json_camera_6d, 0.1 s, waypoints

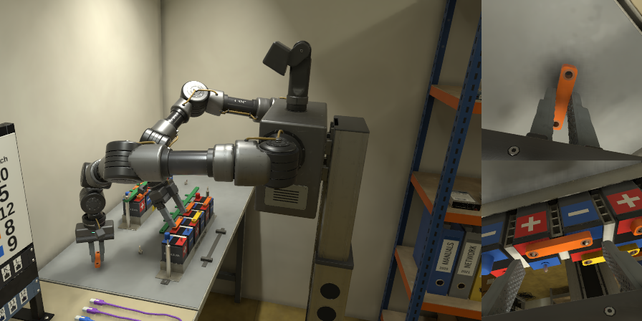R -216 192 1263, 45 87 21, 21 -33 92, 91. L -465 314 1202, -5 94 34, -95 6 -31, 15. Base. Camera 749, 5 -94 -33
{"right": {"position": [-0.216, 0.192, 1.263], "rotation": [-0.871, 0.368, 0.327, 0.209, -0.326, 0.922], "gripper": 0.091}, "left": {"position": [-0.465, 0.314, 1.202], "rotation": [0.307, 0.339, -0.889, -0.950, 0.056, -0.306], "gripper": 0.015}, "base": [0.000, 0.000, 0.000]}

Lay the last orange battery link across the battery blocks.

{"right": {"position": [-0.224, 0.151, 1.311], "rotation": [-0.832, 0.227, 0.505, 0.438, -0.288, 0.852], "gripper": 0.091}, "left": {"position": [-0.395, 0.266, 1.195], "rotation": [0.184, 0.337, -0.923, -0.982, 0.018, -0.189], "gripper": 0.010}, "base": [0.000, 0.000, -0.001]}
